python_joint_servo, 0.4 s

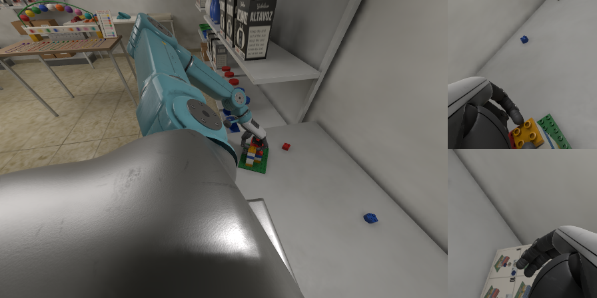R joints 91 77 -81 125 -111 61 -145, 469 -301 237, 0 0 -100, 96 29 0, 51, tips 15 14 124, 21 80 125, 4 79 125. L joints 58 110 -90 114 136 -26 -59, 297 457 107, -8 -13 -99, -89 45 1, 16, tips 17 -25 107, 18 -66 108, 6 -45 63. Torso joints 291. Base. Head 78 49. Camera 91 76 584, 14 65 -75, 98 -21 0
right.servo_j([1.580, 1.352, -1.418, 2.174, -1.935, 1.058, -2.527])
right.gripper.move(0.051)
right.move_thumb(0.015, 0.014, 0.124)
right.move_index(0.021, 0.080, 0.125)
right.move_middle(0.004, 0.079, 0.125)
left.servo_j([1.016, 1.917, -1.573, 1.987, 2.367, -0.455, -1.023])
left.gripper.move(0.016)
left.move_thumb(0.017, -0.025, 0.107)
left.move_index(0.018, -0.066, 0.108)
left.move_middle(0.006, -0.045, 0.063)
torso.move(0.291)
base.move(0.000, 0.000, 0.000)
head.move(1.360, 0.849)

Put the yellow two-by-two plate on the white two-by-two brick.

right.servo_j([1.580, 1.349, -1.418, 2.173, -1.936, 1.060, -2.526])
right.move_thumb(0.015, 0.013, 0.124)
left.servo_j([1.022, 1.902, -1.593, 1.974, 2.376, -0.445, -1.040])
left.gripper.move(0.001)
left.move_thumb(0.018, -0.038, 0.101)
left.move_index(0.021, -0.049, 0.099)
left.move_middle(0.006, -0.045, 0.064)
